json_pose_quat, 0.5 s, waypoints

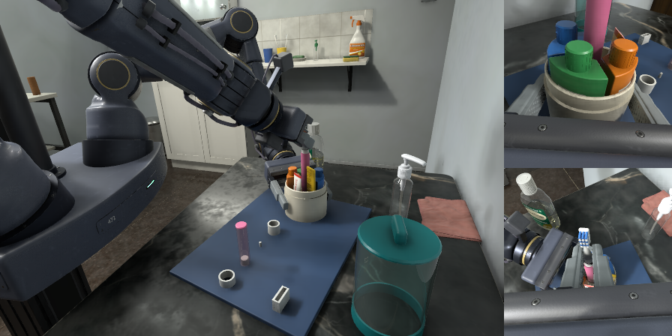R 510 93 169, 48 63 -61, 80 -60 0, 10. L 513 92 42, 42 -87 -26, -90 -44 0, 89. Base. Camera 526 -466 365, -20 89 -41, 98 18 -8
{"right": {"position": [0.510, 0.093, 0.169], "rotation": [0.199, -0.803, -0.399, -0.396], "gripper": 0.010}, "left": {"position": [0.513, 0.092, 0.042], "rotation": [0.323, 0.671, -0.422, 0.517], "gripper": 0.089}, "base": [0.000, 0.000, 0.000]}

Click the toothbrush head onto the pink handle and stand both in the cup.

{"right": {"position": [0.510, 0.093, 0.139], "gripper": 0.000}, "left": {"position": [0.513, 0.092, 0.043], "rotation": [0.324, 0.672, -0.422, 0.516], "gripper": 0.081}}
